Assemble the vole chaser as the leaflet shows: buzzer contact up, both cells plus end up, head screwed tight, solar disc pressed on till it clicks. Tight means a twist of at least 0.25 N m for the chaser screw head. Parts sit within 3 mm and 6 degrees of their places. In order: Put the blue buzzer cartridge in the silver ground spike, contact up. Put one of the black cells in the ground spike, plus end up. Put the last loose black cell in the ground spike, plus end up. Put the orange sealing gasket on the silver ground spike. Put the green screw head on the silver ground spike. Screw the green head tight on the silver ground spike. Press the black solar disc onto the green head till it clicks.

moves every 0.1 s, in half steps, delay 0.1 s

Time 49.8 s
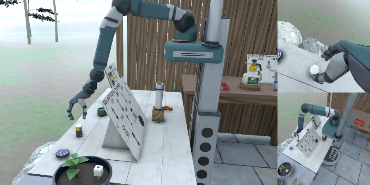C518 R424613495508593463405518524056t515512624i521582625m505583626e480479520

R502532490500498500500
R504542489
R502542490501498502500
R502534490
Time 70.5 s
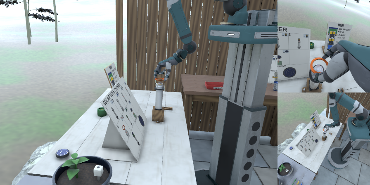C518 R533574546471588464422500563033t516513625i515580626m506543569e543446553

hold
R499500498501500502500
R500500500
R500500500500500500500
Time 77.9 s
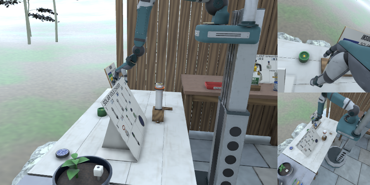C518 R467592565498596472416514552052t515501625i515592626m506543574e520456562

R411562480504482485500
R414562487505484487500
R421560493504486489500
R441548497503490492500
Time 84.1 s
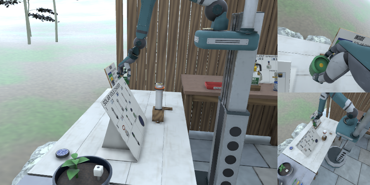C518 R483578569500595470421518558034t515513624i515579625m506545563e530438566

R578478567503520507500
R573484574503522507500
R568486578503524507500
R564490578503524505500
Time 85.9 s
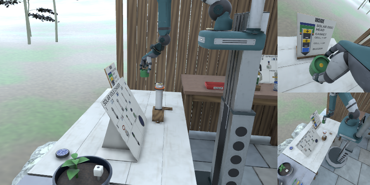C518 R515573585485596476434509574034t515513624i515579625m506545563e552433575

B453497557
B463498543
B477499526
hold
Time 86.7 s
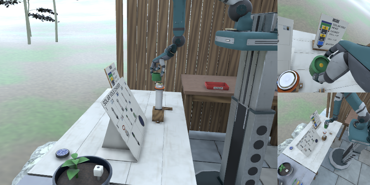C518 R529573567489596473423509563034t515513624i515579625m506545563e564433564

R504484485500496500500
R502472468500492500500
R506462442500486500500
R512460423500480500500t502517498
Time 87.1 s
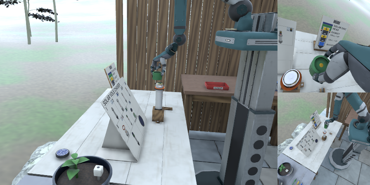C518 R530569562490596473420509560034t515513624i515579625m506545563e567428559

R512474422500480500500
R507492430500482500500
R503510454500488500500
R502518477
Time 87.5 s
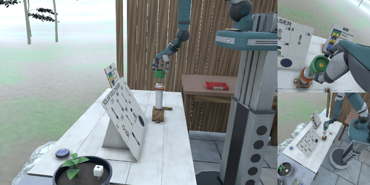C518 R532565547494596472412508548034t516513624i515579625m506545563e567425551

R502516490
R500510496500500500500
R499504498
R499502498500500500500
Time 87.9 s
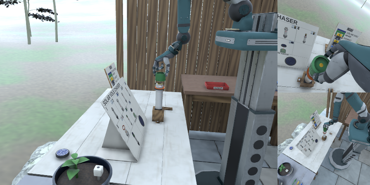C518 R533568546494596472412508546034t516513624i515579625m506545563e565428550

R500500500
hold
R500500500
R500510500500498500500
R500518500
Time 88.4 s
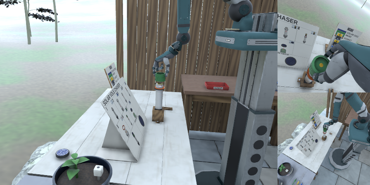C518 R533569545494596472412508546034t516513624i515579625m506545563e565429550

R500518500500498500500
R500516500
R500516500
R500518500
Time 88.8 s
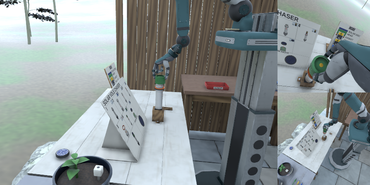C518 R532573545495596472411508546034t516513624i515579625m506545563e562433550

R500518500500500500500
R500516500
R501510502
hold
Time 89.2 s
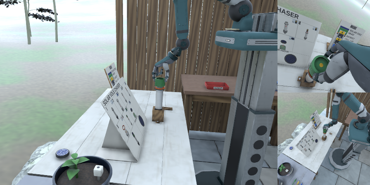C518 R532576545495596472411508546034t516513624i515579625m506545563e560436550

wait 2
Rt501513499i501488499
Rt500504500i500496500
Rt500499500i500501500
Rt500497500i500503500
Rt500495500i500505500
Rt500491500i500509500m500499505
Rt500493500i500507500m500498507
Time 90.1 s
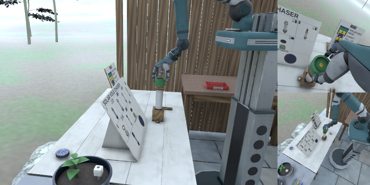C518 R533576546495596472411508546041t515509624i515584626m506545563e560436550

Rt500496500i500504500m500498507
R500500500500498500500m500500506
R499500498504494500500t500501500m500500505
R499498498509488500500
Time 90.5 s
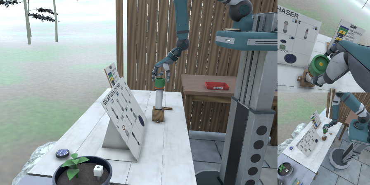C518 R533576545495596473411508545048t515503624i515590626m506543571e560436550

R499498498513480500500
R499498498518474500500
R498496496521470501500
R500496496521470501500
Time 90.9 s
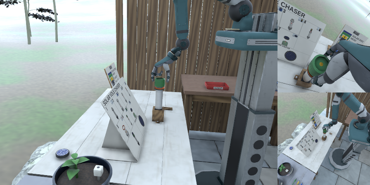C518 R532576546498599483405503530047t515504624i515590626m506543574e560435549

R502498495520472500500
R500498496518474500500
R499498498513480500500
R501500497509486500500
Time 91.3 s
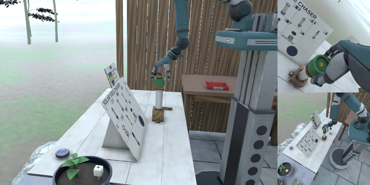C518 R533575545500600497401500510047t515504624i515590626m506543574e560434548

R501500497504492500500
hold
hold
Rt500504500i500496500
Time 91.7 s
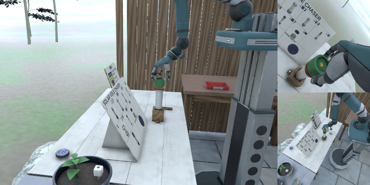C518 R533575545500600500400500506047t516504624i515590626m506543574e560434547

hold
Rt500504500i500496500
Rt500504500i500496500
Rt500504500i500496500
Rt500504500i500496500
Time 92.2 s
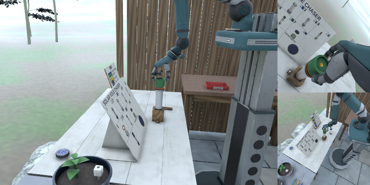C518 R533575545500600500400500506039t516510624i515584626m506543574e560434547

Rt500504500i500495500
Ri499500500
Rt500499500i500499500
Rt500503500i500495500m500500499
Rt500507499i501491499m500500497
Ri501492499
Rt500508499i501491499m500500497
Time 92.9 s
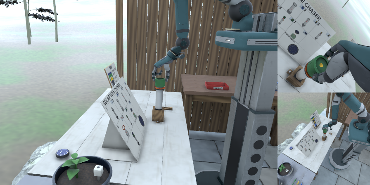C518 R533575545500600500400500506035t515513624i515581625m506543571e560434547

Rm500500497
Rm500500497
Rm500500497
hold
Rm500500497
hold
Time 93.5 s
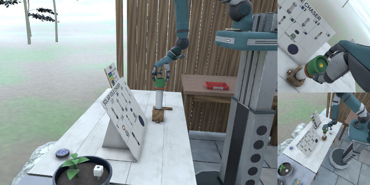C518 R533575545500600500400500506034t516513624i515581625m506544567e560434547

Rm500500497
hold
hold
Rm500501499
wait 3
Rt500504500i500496500m500500501
Rt500496500i500504500m500500502
Rt497495500i502505500m500499503
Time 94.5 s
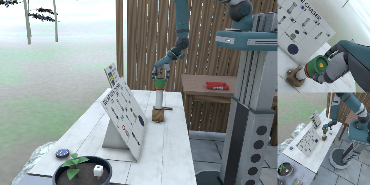C518 R533575545500600500400500506036t516512624i515582625m506544564e560434547

Rt490497500i510503500m500500503
Rt482502500i518497500m500500503
Rt479508500i521492500
Rt484510499i515491500m500500502
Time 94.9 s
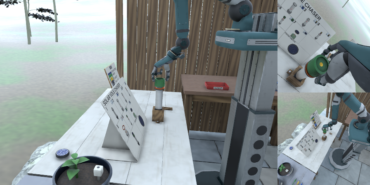C518 R533575545500600500400500506037t499511624i532582626m506544568e560434547

Rt494510500i505491500
Rt503511501i498490499
Rt507512501i494489499m500500501
Rt508507501i495492499
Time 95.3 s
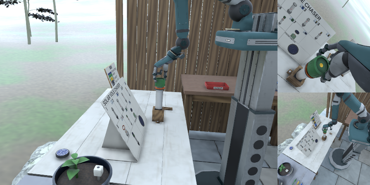C518 R533575545500600500400500506022t493521624i538573625m506544569e560434547

Rt508505501i493493499
Rt510504500i492494499
Rt512504500i490495499
R501500502t514504500i489495499m500500501
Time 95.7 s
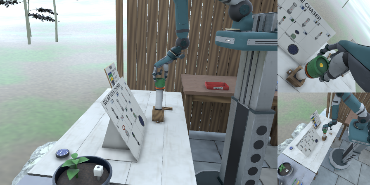C518 R533575545500600500400500506027t498518624i533576626m506544569e560434547

Rt515505499i488495499
Rt515506499i488493499
Rt514508499i489492499
Rt511509499i492491499
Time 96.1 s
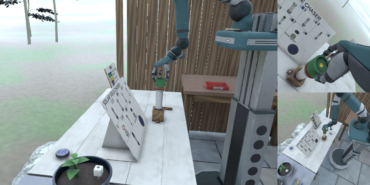C518 R533575545500600500400500506034t513514625i518581626m506544570e560435547

Rt505499500i495501500
Rt502496500i497504500
Rt500495500i499504500
Rt493496500i506503500
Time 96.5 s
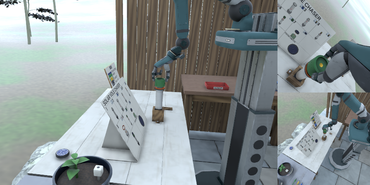C518 R533575545500600500400500506039t518511625i513584626m506544570e560434547

Rt483500500i516499500
Rt476506500i523494500
Rt479509499i521491500
Rt489510499i511490500
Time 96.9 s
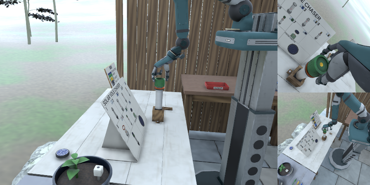C518 R533575545500600500400500506035t495513624i535580626m506544570e560434547

Rt500511500i501489499
Rt506512501i495489499
Rt508508501i494491499
Rt508506501i494493499
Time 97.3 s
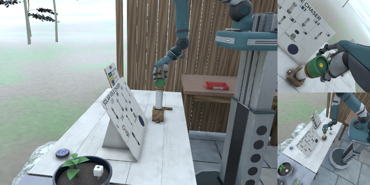C518 R533575545500600500400500506023t494521624i538573625m506544570e560434547

Rt509505501i492494499
Rt511504500i491495499
Rt513504500i489495499
Rt514504499i488494499
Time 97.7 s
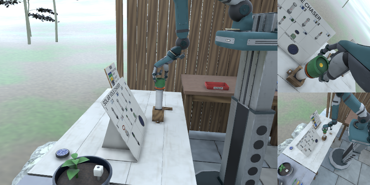C518 R533575545500600500400500506028t500518625i531577626m506544570e560435547

Rt515506499i488493499
Rt514507499i488492499
Rt512509499i491491499
Rt506500500i493500500
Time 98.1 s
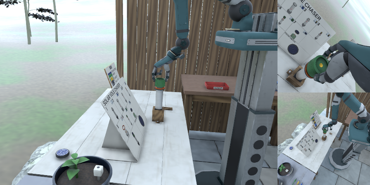C518 R533575545500600500400500506034t515513625i516581626m506544570e560435547

Rt504497500i497502500
Rt501495500i498504500
Rt497496500i503503500
Rt487498500i512501500
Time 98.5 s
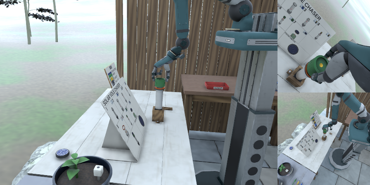C518 R533575545500600500400500506040t518509625i513585626m506544570e560434547

Rt479504499i521496499
Rt477508499i523492500
Rt484510499i515491500
Rt495511500i505490500
